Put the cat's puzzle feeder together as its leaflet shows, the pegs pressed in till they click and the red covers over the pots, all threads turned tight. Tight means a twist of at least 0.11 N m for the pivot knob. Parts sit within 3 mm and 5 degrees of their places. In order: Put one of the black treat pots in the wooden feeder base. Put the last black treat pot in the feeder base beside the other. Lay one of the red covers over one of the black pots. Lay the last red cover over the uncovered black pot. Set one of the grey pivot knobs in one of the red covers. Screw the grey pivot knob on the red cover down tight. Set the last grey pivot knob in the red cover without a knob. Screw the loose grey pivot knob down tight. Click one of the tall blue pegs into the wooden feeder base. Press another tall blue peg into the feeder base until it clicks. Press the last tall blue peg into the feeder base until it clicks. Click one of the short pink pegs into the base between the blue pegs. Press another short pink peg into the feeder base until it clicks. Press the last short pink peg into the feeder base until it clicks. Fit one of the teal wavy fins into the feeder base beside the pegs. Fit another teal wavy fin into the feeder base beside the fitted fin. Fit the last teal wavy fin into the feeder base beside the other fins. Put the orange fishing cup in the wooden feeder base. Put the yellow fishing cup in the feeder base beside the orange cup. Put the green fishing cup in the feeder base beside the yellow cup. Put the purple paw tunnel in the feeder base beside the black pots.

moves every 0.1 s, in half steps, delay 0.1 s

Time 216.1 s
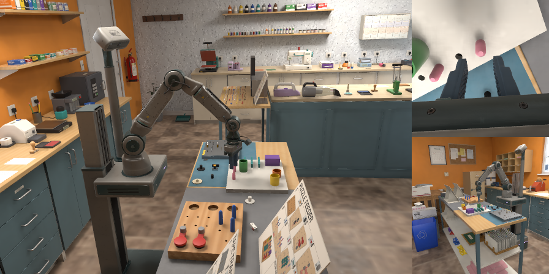C520 R531682635500600500446500416032e463568644

R502536499
R502546499
R502544499
R500540500
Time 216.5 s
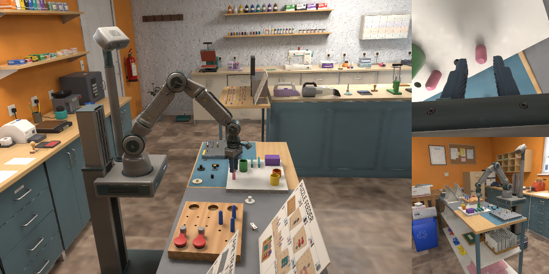C520 R531690635500600500446500416032e467572643

R499534498
R499520498
hold
R500500500
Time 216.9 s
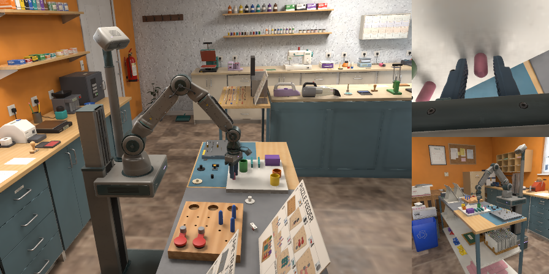C520 R531696634500600500446500416032e470574643

R500500500500500500478
hold
hold
hold
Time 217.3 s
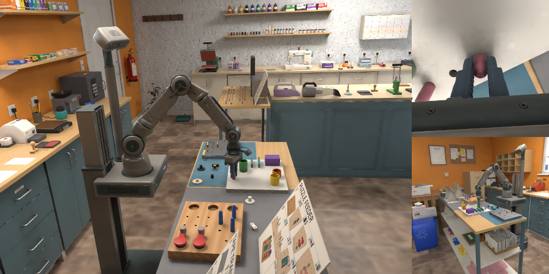C520 R531696634500600500446500416016e470574643

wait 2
R500470500
R502438499
R498412491
R498404478
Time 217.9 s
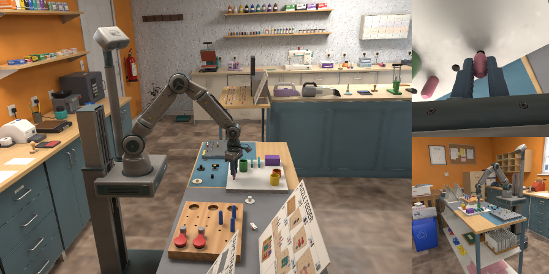C520 R531689634500600500446500416016e466571643

R498418448500502500500
R494442418500504500500
R492470399501506502500
R491488392500506500500
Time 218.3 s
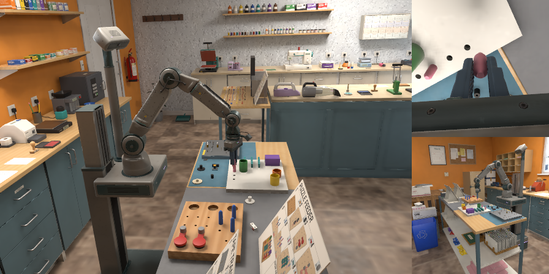C520 R530672624500600500445500416016e458564639

R493500391500506500500
R493502391500506500500
R493500388500506500500
R492500389498506501500
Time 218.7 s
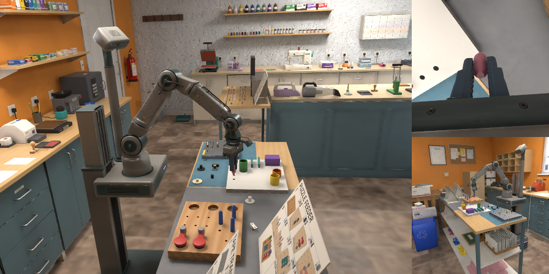C520 R528671600500600500441500419016e459566630

R492500389498506501500
R493500391499506498500
R493500391499506498500
R492500389500506500500
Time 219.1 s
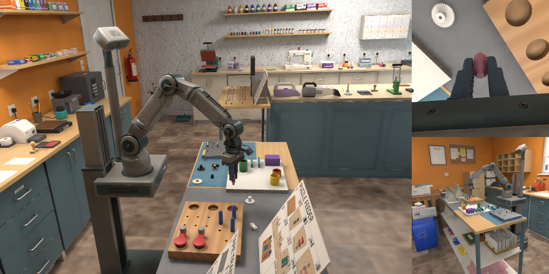C520 R526671573500600500437500422016e462571616

R494500390500504500500
R493502388500504500500
R492506389500506500500
R493514394499506498500
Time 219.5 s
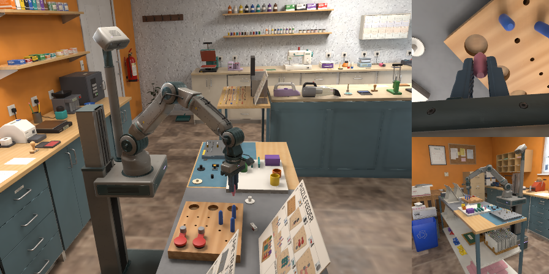C520 R524671549500600500435500424016e465580603

R494538408499506498500
R494562428
R498570458
R500560484
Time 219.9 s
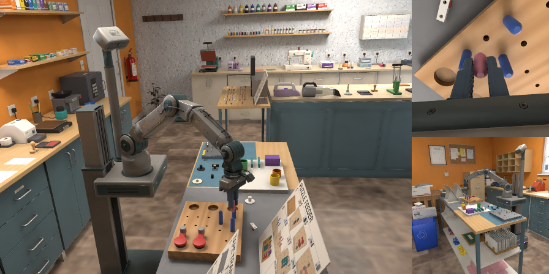C520 R522681530500600500432500427016e468591591

R500532497
R501510502
R500500503500502500500
hold
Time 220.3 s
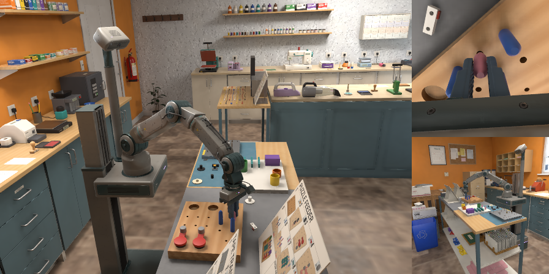C520 R522687529500600500432500427016e469593591

hold
R500500500
R500504500
R500508500
R500510500
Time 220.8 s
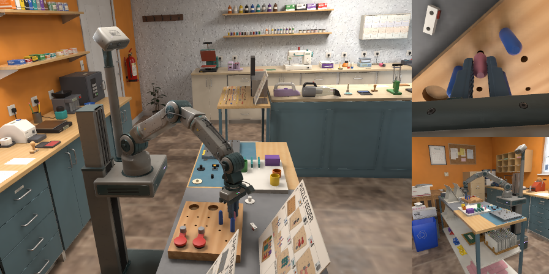C520 R522688530500600500431500427016e469593591

R500512503
R500512503
R500512500
R500514500
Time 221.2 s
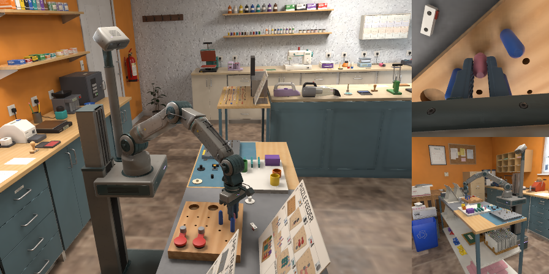C520 R522690530500600500431500427016e469594590

R500516500
R501516502
R501518502
R501520502
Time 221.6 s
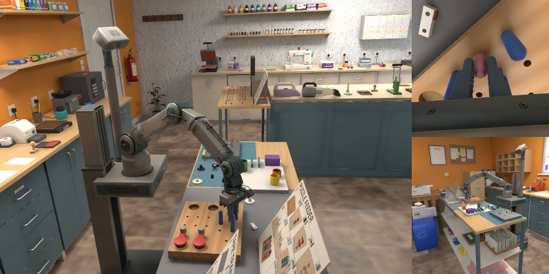C520 R522691530500600500431500427016e470595590

R500524500
R500522500
R501526502
R502502499
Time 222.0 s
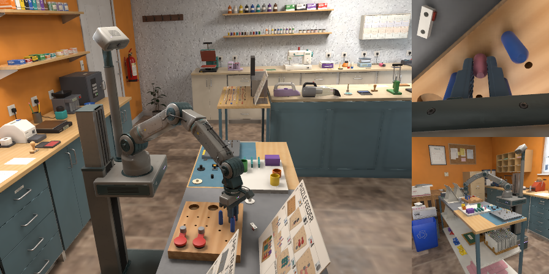C520 R522693530501600499431500427016e470595590

hold
hold
hold
hold
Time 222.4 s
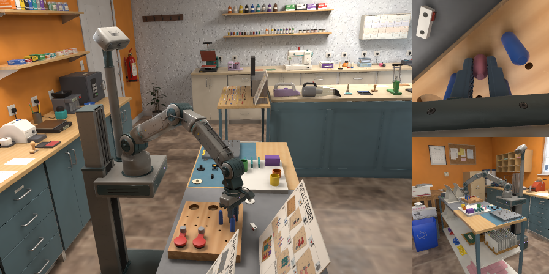C520 R522693530500600500431500427016e470595590

hold
R501498502500500500511
hold
hold
hold
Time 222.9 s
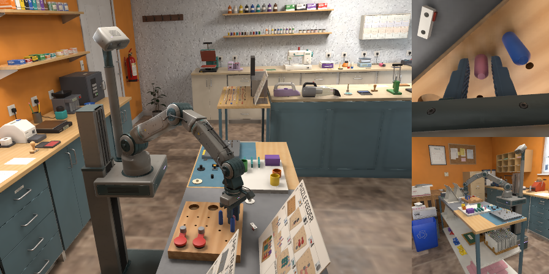C520 R522693530500600500432500427027e470595590

R500496500
R500472500
R502444503
R517430522
